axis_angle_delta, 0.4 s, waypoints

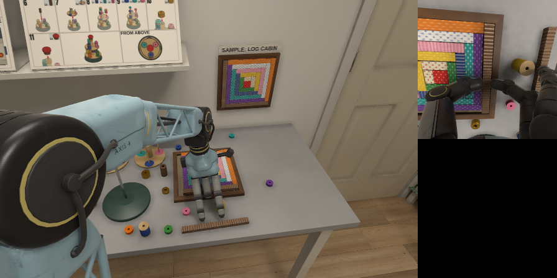R 609 -31 27, -1 -14 -99, -93 -37 6, 10, tips 0 -19 158, 30 109 168, 0 15 160, -30 109 168. Camera 92 -165 679, 75 19 -63, 25 -97 1

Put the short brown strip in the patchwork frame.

position: 0.1 -0.2 -0.1; rotation: 0.98 0.21 0.05 0.3; gripper: 0.0; thumb: 0.0 0.2 -0.2; index: 0.0 0.0 0.0; middle: 0.0 -0.3 -0.2; ring: 0.0 0.0 0.0
